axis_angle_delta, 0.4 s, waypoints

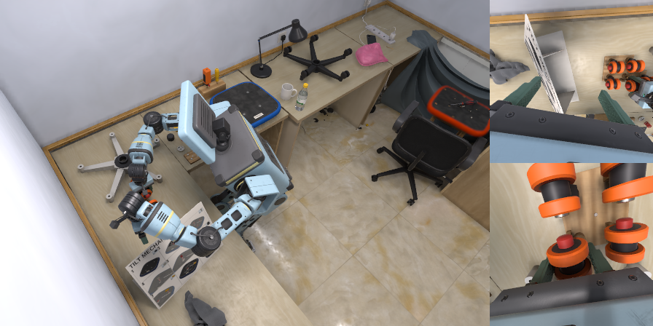R 533 -90 823, 0 1 -100, 96 29 0, 58. L 571 239 1081, 0 0 -100, 0 -100 0, 110. Base. Camera 483 898 2333, -28 -53 -80, -92 38 7

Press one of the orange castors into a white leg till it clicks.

right position: -1.5 -2.3 3.9; rotation: 0.00 0.00 1.00 23.8; gripper: 4.8
left position: 0.0 0.0 0.0; rotation: 0.75 0.63 0.18 0.1
